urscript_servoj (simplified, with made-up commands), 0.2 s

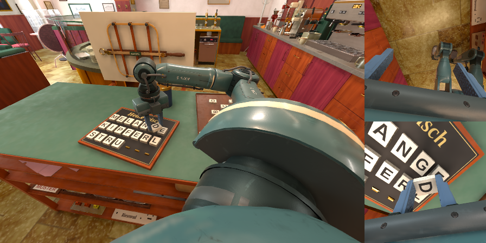R joints 70 72 -63 115 -92 100 63, 393 -337 62, -1 0 -100, -37 -93 1, 37. L joints 4 111 16 124 119 -94 37, 309 349 190, 0 0 -100, 0 -100 0, 110. Torso joints 267. Base. Head -55 40. Camera 78 -70 413, 44 -63 -64, -82 -57 0
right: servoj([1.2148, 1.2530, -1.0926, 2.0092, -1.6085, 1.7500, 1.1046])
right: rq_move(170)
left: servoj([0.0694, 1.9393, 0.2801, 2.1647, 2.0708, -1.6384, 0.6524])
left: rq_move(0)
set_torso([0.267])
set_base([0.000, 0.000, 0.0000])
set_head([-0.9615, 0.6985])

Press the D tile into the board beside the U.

right: servoj([1.2894, 1.0775, -1.1561, 1.9854, -1.6257, 1.7739, 0.9559])
right: rq_move(192)
left: servoj([0.0716, 1.9448, 0.2860, 2.1578, 2.0801, -1.6440, 0.6489])
set_torso([0.263])
set_base([0.000, 0.000, 0.0002])
